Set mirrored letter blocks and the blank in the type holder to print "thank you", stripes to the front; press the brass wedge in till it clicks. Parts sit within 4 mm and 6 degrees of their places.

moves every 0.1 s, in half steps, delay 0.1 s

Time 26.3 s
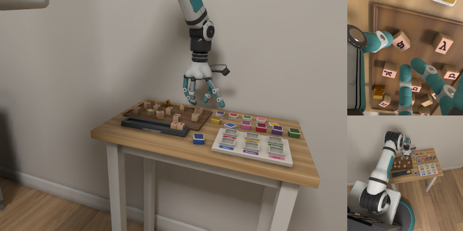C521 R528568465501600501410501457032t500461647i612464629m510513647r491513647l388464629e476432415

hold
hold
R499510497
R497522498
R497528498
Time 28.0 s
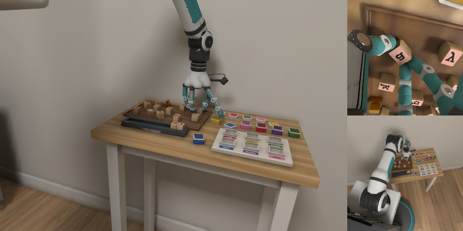C521 R527576465501600500409501458019t500469648i612464629m507509646r493508646l388464629e477439416

Rt500507498m496495497
Rt500510497m496495497r505494496
Rt500512496m495495497
Rt500513495m495495496
Rt500514494
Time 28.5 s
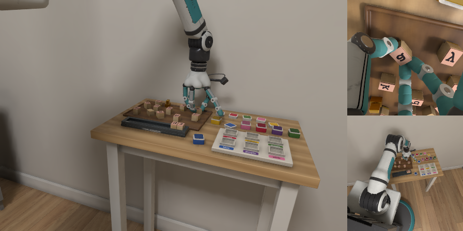C521 R527576465501600500409501458017t500471648i612464629m507509646r494509646l388464629e477439416

Rt500515494m495494496
hold
R499494497
R499470497500506500500
R499446497500514500500
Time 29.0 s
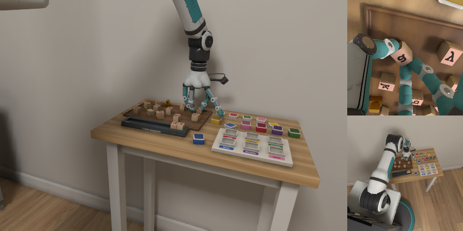C521 R527574465501600500409501459018t500473647i612464629m507510647r494510647l388464629e477436416

R496440491500530500500
R490450482499544502500
R485464475499552502500
R479476469500552500500
R476488465500552500500
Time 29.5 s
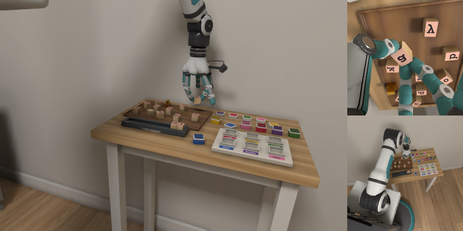C521 R524562461501600500400501497018t500473647i612464629m507510647r494510647l388464629e475423413

R477494463500552500500
R476496465499552502500
R476498465499552502500
R478498466500554500500
R478498466500554500500
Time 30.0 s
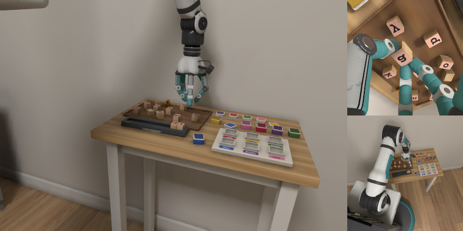C521 R518562452500600500411500546018t500473647i612464629m507510647r494510647l388464629e474417411

R477496468502552501500
R478498466501552503500
R478498466499552502500
R478500466500552500500
R478498466500552500500
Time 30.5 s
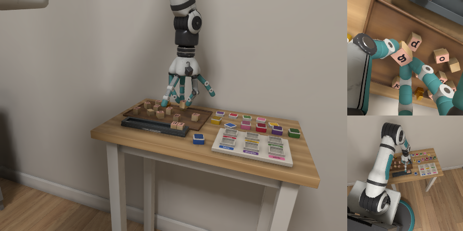C521 R512562443500600500444500583018t500473647i612464629m507510647r494510647l388464629e473411408

R478498466500554500500
R476498465500554500500
R475498464500554500500
R475500464500554500500
R474504461500552500500
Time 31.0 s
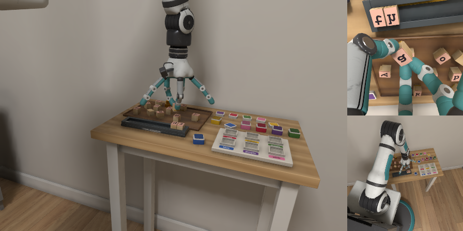C521 R505562434500600500491500600018t500473647i612464629m507510647r494510647l388464629e472407405

R476510462502552501500
R478520466502550501500
R485534477500540500500
R493540489500526500500
R498526496500512500500
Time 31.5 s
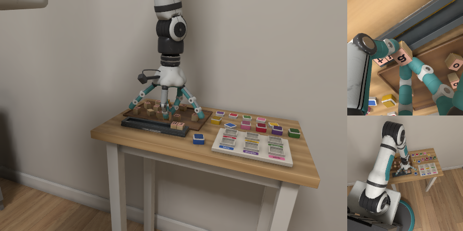C521 R501569428500600501531499595018t500473647i612464629m507510647r494510647l388464629e475410405

R499508497
hold
hold
R501500498
R505504496503498499500
R508506495504498498500
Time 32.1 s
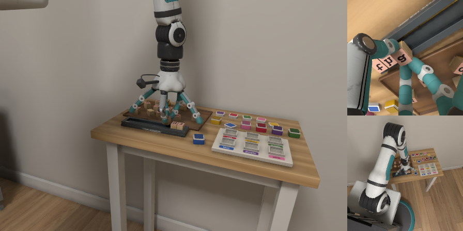C521 R501571428500600501532499595018t500473647i612464629m507510647r494510647l388464629e476412405

R505506496
R503508499
R503508499
R501506498
R501506498
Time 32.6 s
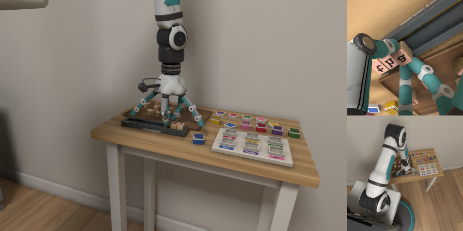C521 R502573427501600502531497595018t500473647i612464629m507510647r494510647l388464629e477414405

R502506497
hold
R502500497
hold
hold
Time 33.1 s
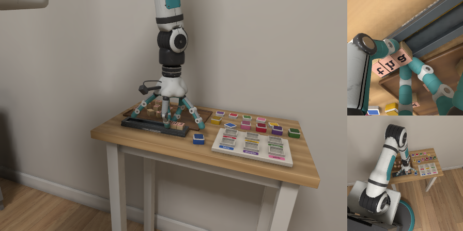C521 R503574427501600502531497595018t500473647i612464629m507510647r494510647l388464629e477415405

hold
Rt500495498m502503500r498503500
hold
Rt500494498m502503500r498503500
Rt500493499m501501500r498503500
Rt500491501r499501500
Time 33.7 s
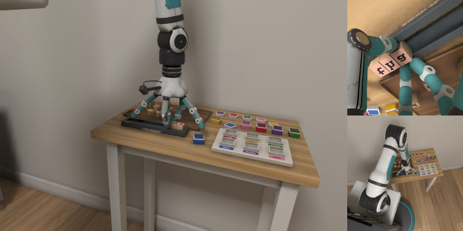C521 R503574427501600502531497595026t500467645i612464629m508513647r492513647l388464629e477415405

Rt500494502r499500500
Rt500498501m501500500
hold
hold
R498464503500494500500
R495434516500486500500
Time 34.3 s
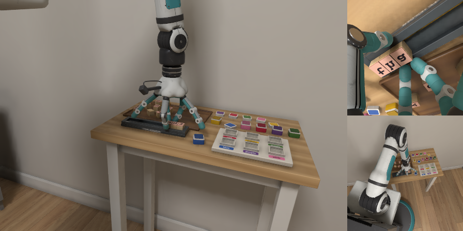C521 R503572428501600502529497596032t500461646i612464629m509513647r490513647l388464629e476412405

R489442547500476500500
R481468575500466500500
R479488587497462501500
R478496585497462501500
R478498580500462500500
